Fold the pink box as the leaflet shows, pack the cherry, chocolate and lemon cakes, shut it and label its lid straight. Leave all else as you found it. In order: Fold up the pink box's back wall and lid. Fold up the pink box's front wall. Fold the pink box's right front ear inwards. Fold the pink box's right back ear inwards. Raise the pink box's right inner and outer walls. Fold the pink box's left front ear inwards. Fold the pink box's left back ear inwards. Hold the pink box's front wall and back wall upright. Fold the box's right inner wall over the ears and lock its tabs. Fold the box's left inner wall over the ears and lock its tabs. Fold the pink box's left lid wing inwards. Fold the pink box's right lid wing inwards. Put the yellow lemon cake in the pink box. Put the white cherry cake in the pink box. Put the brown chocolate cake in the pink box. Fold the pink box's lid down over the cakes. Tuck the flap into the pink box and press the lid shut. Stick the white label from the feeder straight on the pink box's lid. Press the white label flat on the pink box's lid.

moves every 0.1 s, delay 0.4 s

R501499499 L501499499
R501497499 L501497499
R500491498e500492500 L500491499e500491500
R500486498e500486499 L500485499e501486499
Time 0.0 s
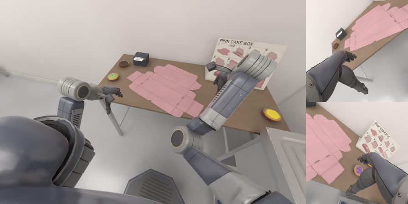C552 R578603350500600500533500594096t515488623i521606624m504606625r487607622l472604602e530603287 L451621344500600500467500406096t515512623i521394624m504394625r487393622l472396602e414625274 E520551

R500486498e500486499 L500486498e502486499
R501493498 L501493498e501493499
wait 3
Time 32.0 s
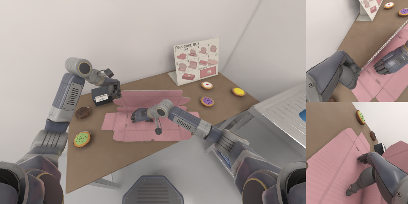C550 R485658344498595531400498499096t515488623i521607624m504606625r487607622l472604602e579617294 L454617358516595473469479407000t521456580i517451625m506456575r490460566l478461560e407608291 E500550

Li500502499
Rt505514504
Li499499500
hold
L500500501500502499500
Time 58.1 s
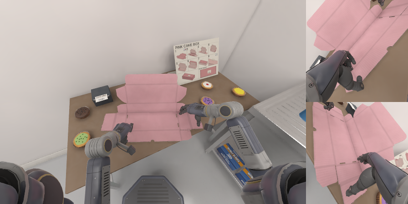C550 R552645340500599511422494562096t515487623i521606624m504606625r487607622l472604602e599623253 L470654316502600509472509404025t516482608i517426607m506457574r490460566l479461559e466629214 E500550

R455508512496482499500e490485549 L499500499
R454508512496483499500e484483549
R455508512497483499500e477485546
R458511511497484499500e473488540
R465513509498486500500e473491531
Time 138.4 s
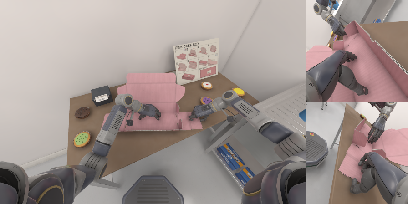C550 R569662347490600499400490498028t516516607i516576607m506543575r490540566l479539559e614594280 L496659349502598518400502499096t516513622i521397625m504394625r487394622l472396603e441633276 E500550

R496491500500500502500t500504498e502496501
R495492500499500502500e502496501
R495495499t499504498e501498501
Lm500499500
hold
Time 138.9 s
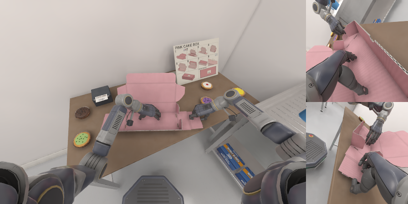C550 R569659347487599500401487498028t516516607i516576607m506543575r490540566l479539559e615594279 L496658349502598518400502499096t516513622i521397625m504394626r487394622l472396603e441633276 E500550

hold
Rt500503498 Li500511503
hold
Lm500498500
hold
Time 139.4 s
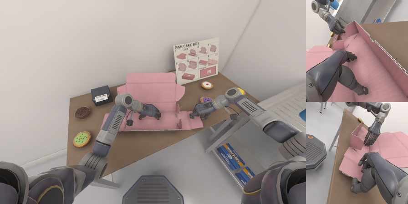C550 R569657347486599499401486498027t516518607i516576607m506543575r490540566l479539559e615592279 L495658349502598519400502498096t516513622i521397625m504394626r487394622l472396603e441633276 E500550

Lm500498499
hold
hold
Lm500501500
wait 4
Li501510502
Rt500502498
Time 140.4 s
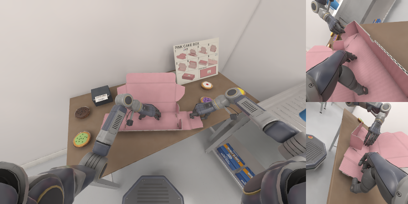C550 R569657347486599499401486498026t516518606i516576607m506543575r490540566l479539559e615592279 L495658349502598518400502499096t516512622i521398625m504393625r487394622l472396603e441633276 E500550

hold
hold
Li501511502
hold
hold
Li501511503
Li501512503
Rt499501499 Li501511503
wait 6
Rt500502499
hold
Rt501502499
hold
hold
hold
Rt501502499
hold
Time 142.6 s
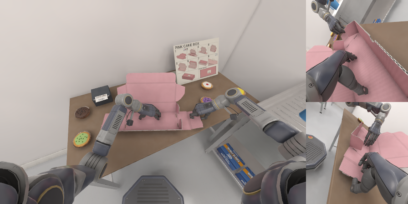C550 R569657347486599499401486498027t516518606i516576607m506543575r490540566l479539559e615592279 L495658349502598518400502499096t516512622i521398625m504393625r487394622l472396603e441633276 E500550

hold
Rt501502499
hold
R495500499500500501500
R494495499500500502500t502502499
R492488499500499503500
R489481499502499505500
R487475499503500506500
R484474498503500508500e503500493
R481476498504499510500t500501499e502501493
R480478499505499510500t498499500
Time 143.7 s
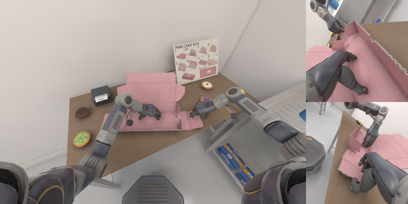C550 R568653347483599500401483497027t518518606i516576607m506543575r490540566l479539559e616592279 L495658349502598518400502498096t516512622i521398625m504393625r487394622l472396603e441633276 E500550

R479480499504499511500t498498501
R478482499504499511500t498498501
R477484499504499511500
R475485499503499509500e496508500
R472487500501499506500e497504503
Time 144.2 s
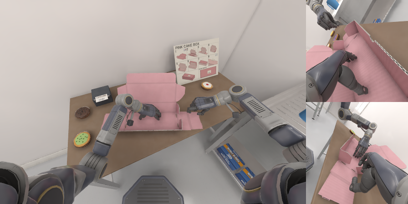C550 R558640346467594507406467494025t518519606i516576607m506543575r490540566l479539559e617593275 L496658349501598518400502498096t516512622i521397625m504393625r487394622l472396603e441633276 E500550

R471491500500500504500e496504505
R471494500500500503500e495504506
R470497499500500502500e494504507
R470499499e494504508
R471503499e493505509
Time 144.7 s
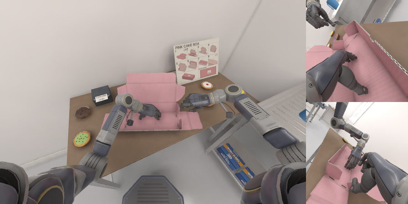C550 R544631346452587511412453491027t516518606i516576607m506543575r490540566l479539559e615598274 L496658349501598518400502498096t516512622i521397625m504393625r487394622l472396603e441632276 E500550

R471509499e491506509
R474515499e490508507
R478520500e490510506
R484524500
R490527500
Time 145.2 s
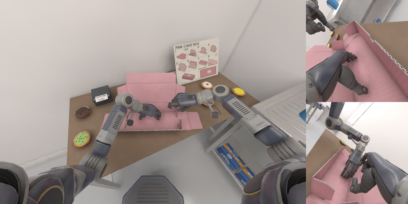C550 R528631346450586511413451491027t516518606i516576607m506543575r490540566l479539559e612600278 L496658349501598518400502498096t516512622i521397625m504393625r487394622l472396603e441633277 E500550

R494519500
R498507500
R506489500
R514472500e512485499
R524469501e516482496
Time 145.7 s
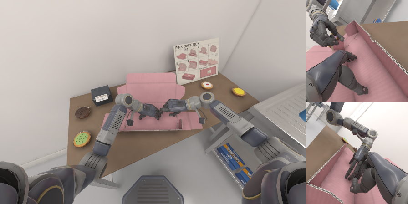C550 R518643345450586510413451491027t516518606i516576607m506543575r490540566l479539559e606606281 L496658349501598518400502498096t516512622i521397625m504393625r487394622l472396603e441633276 E500550

R534476500e514487491
R540487501e512491488
R543497501e509494489
R540503501497504499500e509496485
R535504501493510498500e509496483
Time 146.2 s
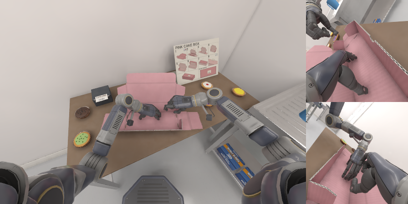C550 R526634345450586511413451491027t516518606i516576607m506543575r490540566l479539559e610602280 L496658349501598518400502498096t516512622i521397625m504393625r487394622l472396603e441632276 E500550

R532505500491513497500e510495481
R530505499491515497500e510495481
R528505500491516497500e509494481
R528505500490516497500e508493483
R529505500490516496500e508491484
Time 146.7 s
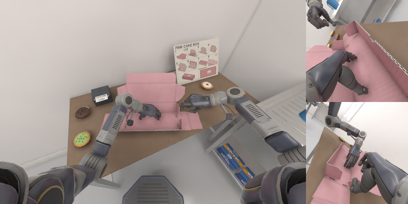C550 R548633346453587510412452503027t516518606i516576607m506543575r490540566l479539559e616599271 L496658349501598518400502498096t516512622i521397625m504393625r487394622l472396603e441633276 E500550

R528505500491515496500e507491485
R519504500494510498500e504494491
R507502501497504499500
hold
R499500500
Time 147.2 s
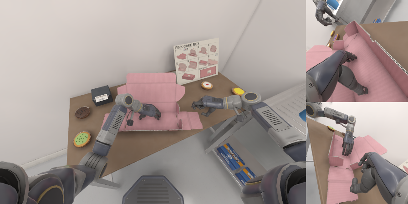C550 R565636346461592507416461538027t516518606i516576607m506543575r490540566l479539559e621595261 L496658349501598518400502498096t516512622i521397625m504393625r487394622l472396603e441633276 E500550

hold
hold
hold
hold
hold
hold
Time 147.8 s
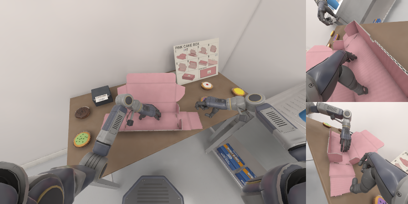C550 R569637346462593505418464545027t516518606i516576607m506543575r490540566l479539559e622594259 L496658349501598518400502498096t516512622i521397625m504393625r487394622l472396603e441633276 E500550

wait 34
R501507501501494496500
R502514502502488493500
R502517503502486492500
R503517502501486491500
R503517501501486491500
R503516501502486492500e497492520
R503518501502486491500e496493520
R502520501501486491500
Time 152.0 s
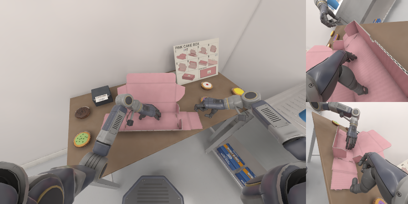C550 R570642346470595503410470531027t516518606i516576607m506543575r490540566l479539559e621593265 L496658349501598518400502498096t516512622i521397625m504393625r487394622l472396603e441633276 E500550

R501523501501489493500
R500525501501493496500
R499516500501496498500
R499505500500499499500
R499500500
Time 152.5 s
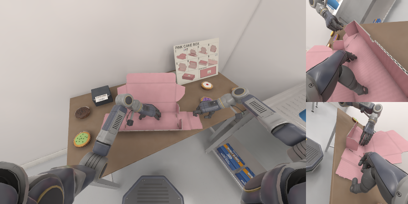C550 R573652347486599499401486504027t516518606i516576607m506543575r490540566l479539559e618590276 L496658349501598518400502498096t516512622i521397625m504393625r487394622l472396603e441633276 E500550

hold
hold
hold
hold
hold
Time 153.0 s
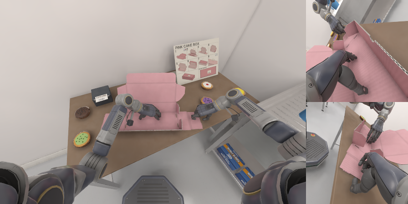C550 R573659347490599499401490497027t516518606i516576607m506543575r490540566l479539559e615592279 L496658349501598518400502498096t516512622i521397625m504393625r487394622l472396603e441633276 E500550

R498503500
R496506500
R497507500
R498506500
R499505500e500498501
R499503500e500498502
R498502500
R497502500
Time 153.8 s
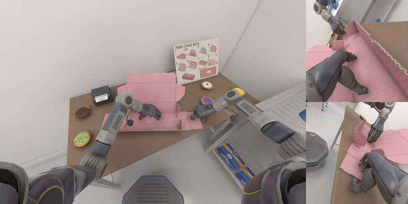C550 R572661347490599499401490498027t516518606i516576607m506543575r490540566l479539559e615594279 L496658349501598518400502498096t516512622i521397625m504393625r487394622l472396603e441633276 E500550

R495502500
R492502500
R491502500
R493502499
R495502499
